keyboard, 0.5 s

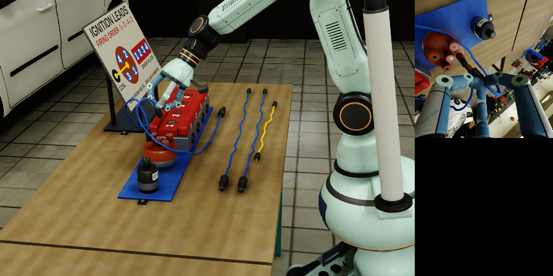R -162 563 1435, -58 74 -34, -62 -67 -41, 3, tips 0 -9 129, 10 2 134, -10 1 134. Base. Camera 770, -1 42 91, 100 3 0

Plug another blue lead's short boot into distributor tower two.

> a16 f5 w46 k9 q13 j12 x3 thumb 0 1 0 index -1 -1 -1 middle 2 -1 -1
